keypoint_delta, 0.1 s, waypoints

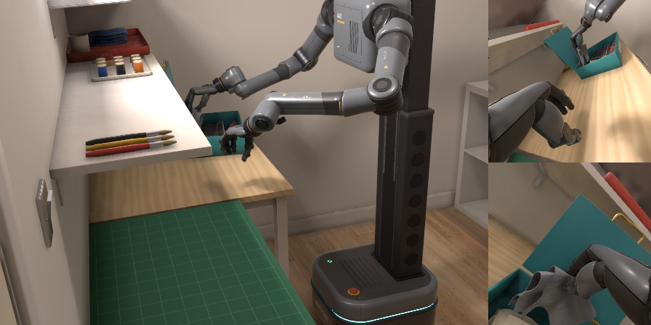R -247 636 2138, -46 88 -7, -87 -47 -13, 0, tips 16 38 124, 24 53 125, 6 54 127, -13 48 121. L -58 663 1706, -18 97 18, 69 26 -68, 40, tips 17 -18 124, 26 -75 125, 6 -75 124, -15 -76 121. Base. Camera 1581, -2 38 93, 100 6 0

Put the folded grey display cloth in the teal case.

R497522500496498499489493498t505529487i499484493m500487494r500499499 L500500500502502498496499504t500501500i500500500m500500500r500500500 B500500499
